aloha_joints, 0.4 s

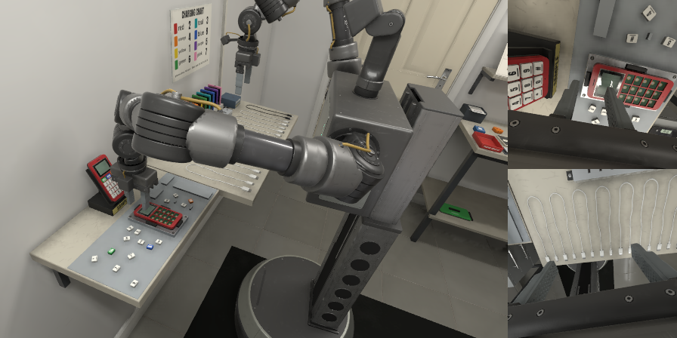R joints 162 12 -147 120 -30 47 -173, 422 -179 277, 0 0 -100, 0 -100 0, 110. L joints 109 27 -122 88 -68 18 -127, 584 265 48, 0 0 -100, -99 11 0, 38. Torso joints 673. Base. Camera 208 790 645, 10 -80 -59, -96 -22 14
[1.903, 0.478, -2.127, 1.533, -1.178, 0.309, -2.217, 0.35, 2.821, 0.207, -2.558, 2.087, -0.515, 0.820, -3.012, 1.00, 0.673, 0.000, 0.000, 0.000]

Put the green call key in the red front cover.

[1.951, 0.621, -2.226, 1.509, -1.161, 0.331, -2.398, 0.30, 2.823, 0.208, -2.558, 2.089, -0.515, 0.819, -3.012, 1.00, 0.673, 0.000, 0.000, 0.000]
